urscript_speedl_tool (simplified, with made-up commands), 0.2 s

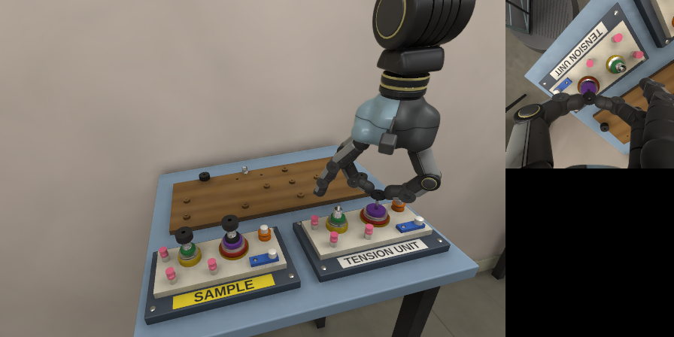R 198 296 397, -2 100 2, -85 -3 53, 15, tips 0 -21 158, 30 95 176, 0 18 161, -30 94 176. Base. Camera 382, -4 50 87, 100 8 0

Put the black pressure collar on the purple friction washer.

speedl(in_tool([0.000, -0.001, 0.044, 0.00, 0.00, 0.00]), a=5)
rq_move(255)
set_thumb([0.000, 0.000, 0.000])
set_index([0.000, 0.000, 0.000])
set_middle([0.000, 0.000, 0.000])
set_ring([0.000, 0.000, 0.000])
set_base([0.000, 0.000, 0.00])
